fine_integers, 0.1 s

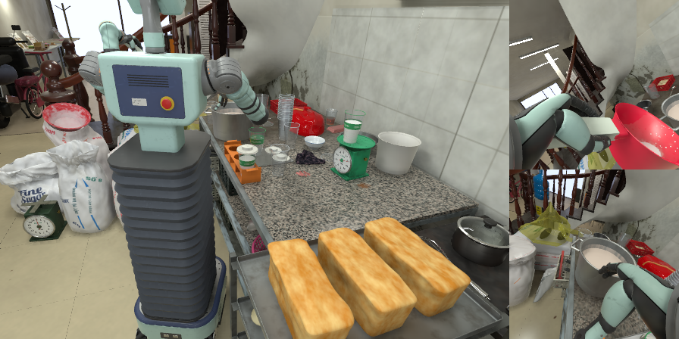R 540 -106 266, 0 41 -91, 99 -15 -7, 81, tips 12 -23 95, 18 102 96, 4 103 98. L 538 300 543, 43 -28 -86, -90 -5 -44, 27, tips 14 -18 105, 18 -57 105, 4 -58 105. Base. Camera -1030 -417 731, 88 6 -47, 8 -100 3
54006,-10575,26603,-21313,-18069,-3799,8060,1217,-2334,9548,1824,10193,9637,389,10296,9751,53831,30013,54274,-20478,20795,-7908,2660,1352,-1820,10453,1754,-5710,10537,380,-5771,10505,0,0,0

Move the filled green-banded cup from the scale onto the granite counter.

54417,-16858,27396,-22529,-17078,-3429,8060,1290,-2340,9520,1820,10135,9682,393,10314,9745,53819,30038,54303,-20481,20781,-7930,1163,1570,-3725,9949,1677,-4490,10178,378,-5146,10262,2,-2,1
